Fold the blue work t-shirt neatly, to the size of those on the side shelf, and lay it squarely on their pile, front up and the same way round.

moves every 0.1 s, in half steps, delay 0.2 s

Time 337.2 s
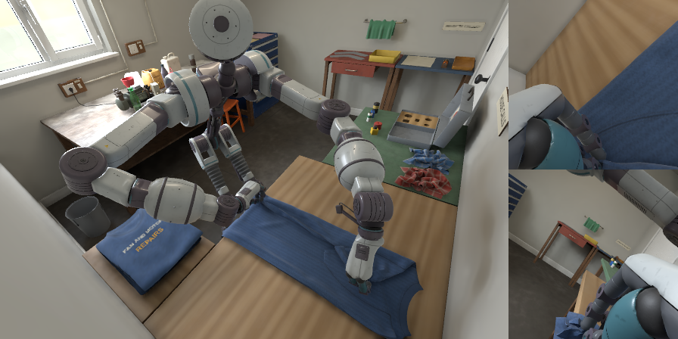C540 R488697427528588539551452572000t523552651i532569654m506567653e364611384 L571695336531595498551485585000t520445650i532432655m505435653e571624469

R496496493479500515500t499493501i498503500m500506501 L494500492492500506500t502508502i498499499m501494501
R494496492477500516500t499493502m500504501 L494500492490500507500t502509503i499500500m500496501
R494496490475500516500t499489502i499506500m500508501 L493500490487500509500t503513502i500497499m500494500
R493494490475500516500t500494502i500504501m500503501 L491500487487500509500t502509502i500498500m500498500e509510511
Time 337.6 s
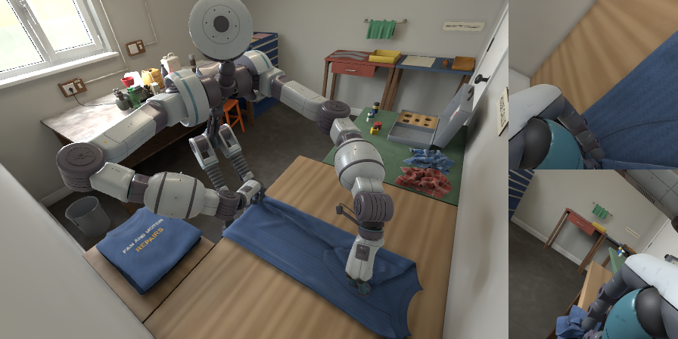C540 R487697426521593529554464576000t522549652i530570654m506570654e365606383 L570695334528596494551490585000t519448652i530430655m506431654e571626469

R490494485477500516500t500494500i500505500m500505500 L490498483488500507500t501506500i500495500m500496500
R486494482479500515500t500494500i500506500m500506500 L488496478490500506500t500506500i500493500m500494500
R484494477482500514500t500491500i500509500m500509500 L482494474492500506500t500507499i500491500m500491500
R482492474484500512500t500489500i500510500m500510500 L480492474493500504500t500509500i500490500m500489500
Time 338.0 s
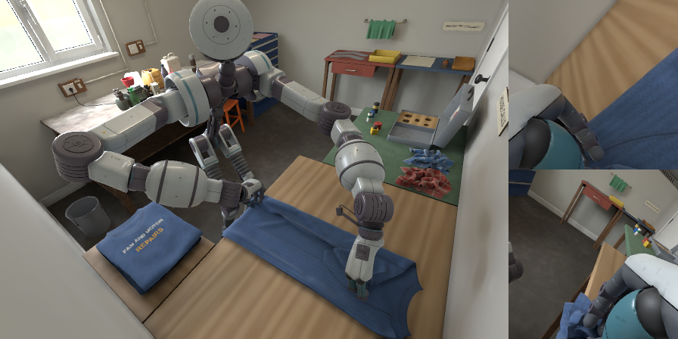C540 R484696422510599513557484580015t521540653i530576655m506576654e368597382 L568694330522597486552500586012t522459653i530427655m506427654e573628471

R484486477487500511500t500489500i500511500m500511500 L482488474495500503500t500511500i500489500m500489500
R485480479490500507500t500490500i500510500m500510500 L484482477t500511500i500489500m500489500
R488468482 L486466482t500509500i500491500m500492500
R489456487 L489454487m500495500
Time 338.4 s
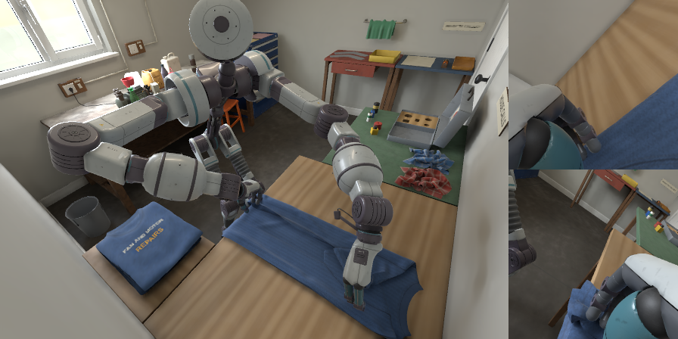C540 R481694417502600502558497581041t521528653i530589655m506589654e369589383 L564692325519597483552505585036t522470653i530414654m506413654e569629468

R494440492 L494440492
R499438498 L501436498e510462503
R502458501 L502456501
R502484501
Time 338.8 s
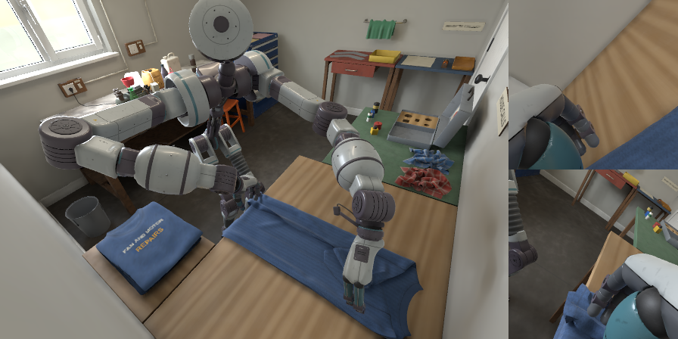C540 R479684414502600501558498581050t521523653i530593655m506593654e364586385 L562682322519597482552506586049t522477653i530407654m506407654e567625465

hold
hold
hold
L499498502
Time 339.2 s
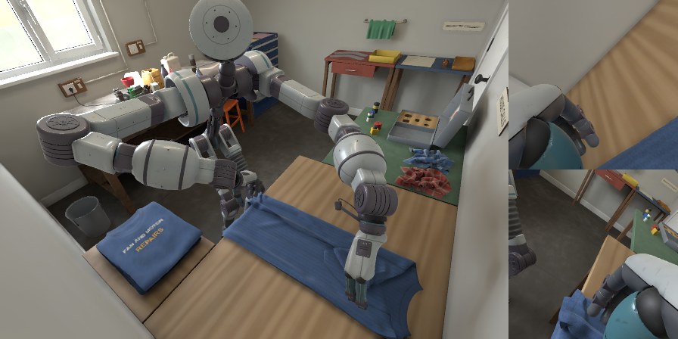C540 R479680415501600501558498581050t521523653i530593655m506593654e363584386 L562679323519597482552505586050t522477653i530407654m506407654e568621465

L503496505
L509492511
R500500500 L515488519503500503500
L523484527505500505500
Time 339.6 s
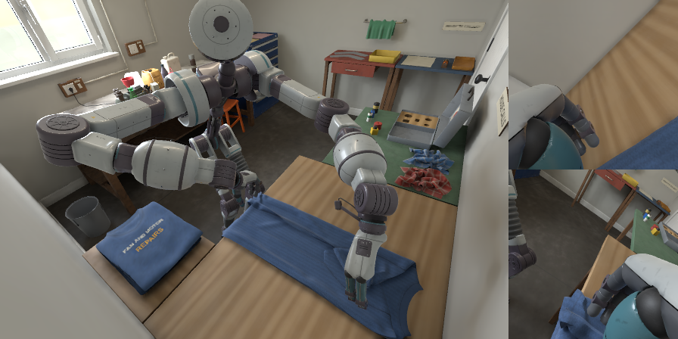C540 R479680415501600501558498581050t521523653i530593655m506593654e363584386 L563678323519597482552505586050t522477653i530407654m506407654e568621466

L531478538505502505500
L537474546507502506500
L542470551509500507500e540482536
L544470552508500508500e538482534
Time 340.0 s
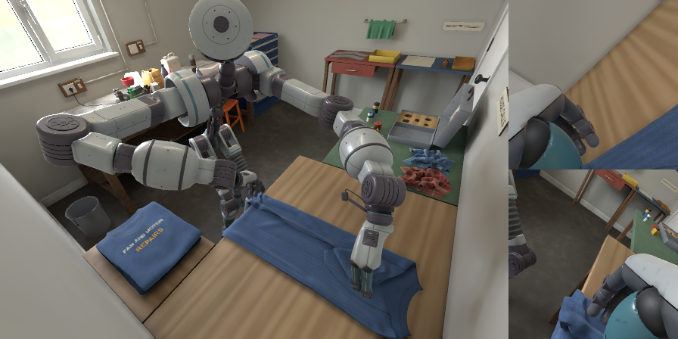C540 R479680415501600501558498581050t521523653i530593655m506593654e363584386 L568675329516597485552505585050t522477653i530407654m506407654e574621470

L543474554508500508500i500501500m500501500e538484536
L545480554510500509500
L545482554509502507500
L546484552507502506500t500499500
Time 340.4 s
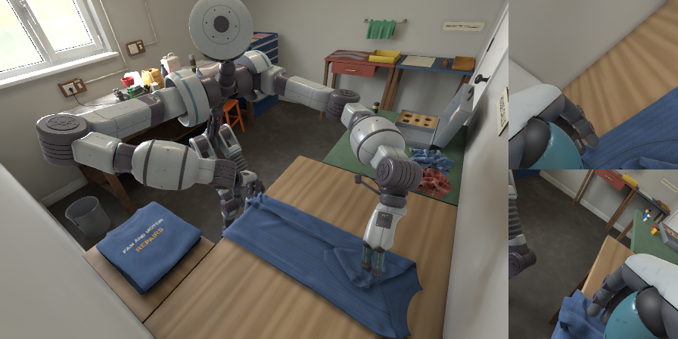C540 R479680415501600501558498581050t521523653i530593655m506593654e363584386 L576669340511599490552503585049t522477653i530407654m506407654e582617478

L545488554505502505500t500498500i500501500
L547490555505500504500t500494500i500503500m500501500
L549496555505502504500t500499500i500501500e530496542
L547498553t500501500i500499500e528496539
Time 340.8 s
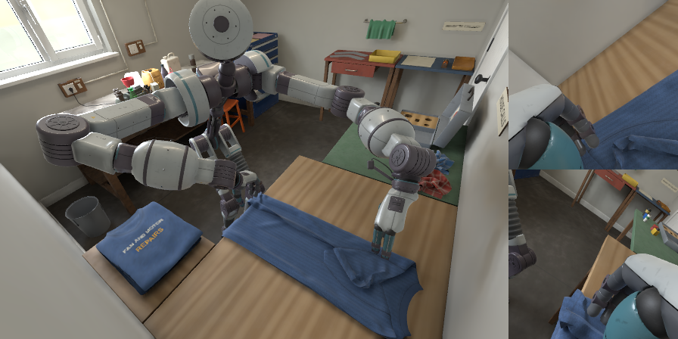C540 R479680415501600501558498581050t521523653i530593655m506593654e363584386 L586666352508600494553501585048t522476653i530408654m506408654e589617486

L549500553503502503500i500499500e527500543
L549504553503502503500e525504542
L546506550
L538504544501502502500
